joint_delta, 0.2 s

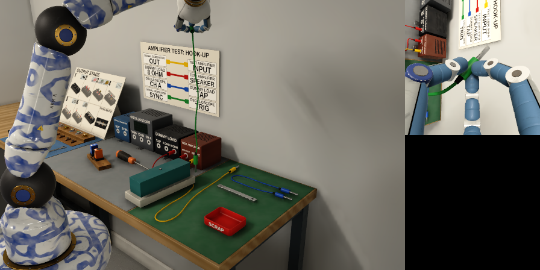R joints 21 13 19 64 48 79 -6, 568 134 541, 39 75 -53, 89 -15 43, 8, tips 0 -15 146, 6 4 143, -13 7 146. Torso joints 532. Base. Camera -19 -836 631, 50 79 -35, 84 -54 -1

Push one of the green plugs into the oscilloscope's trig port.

R495510500463495515521492t500504498i500500500m504495497 B500500500
